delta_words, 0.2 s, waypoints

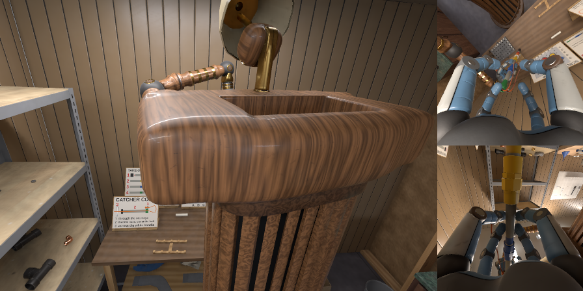R 173 655 1170, -93 1 -37, 26 -68 -68, 27, tips 0 -24 178, 24 2 178, 2 23 178, -22 -3 178. L 82 324 1115, 13 98 -16, -98 10 -19, 64, tips 0 42 179, 42 0 179, 0 -42 178, -42 0 179. Base. Camera 1127, 2 39 92, 100 -5 0

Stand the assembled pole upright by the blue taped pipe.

R right 0 tipaway 0 close 15t501506497i488496494m496489495r510505495 L right 17 up 13 away 7 tipaway 6 cw 7 tipleft 4 open 1t500501500i500500500m500499500r501500500 B500500500
